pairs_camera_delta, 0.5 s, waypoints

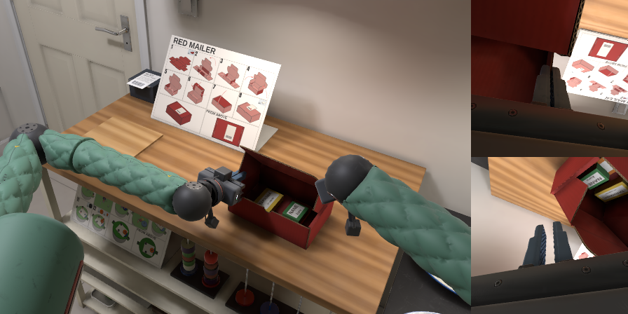R 233 65 909, 18 12 98, -93 33 13, 12. L 13 48 1101, 53 -25 81, -82 -38 42, 2. Base. Camera 817, 4 -79 -61

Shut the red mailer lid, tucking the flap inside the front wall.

R: position x=-39 y=-78 z=+32 rotation rx=-31.8 ry=-16.8 rz=-28.1 grip=+41 | L: position x=+0 y=+0 z=+1 rotation rx=+0.1 ry=+0.1 rz=-0.3 grip=-2 | base forward=+0 left=+0 turn_left=+0.0
